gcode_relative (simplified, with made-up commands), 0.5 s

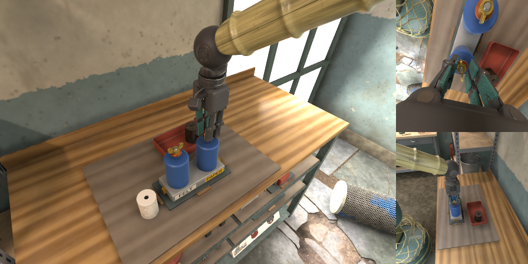R 675 74 195, 0 1 -100, 95 33 0, 25. Camera 247 271 593, 71 -27 -65, -35 -94 1

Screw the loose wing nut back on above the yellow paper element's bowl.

G91 G1 X-0.2 Y-0.3 Z-1.2 A0.0 B-0.2 C49.2 S55.5
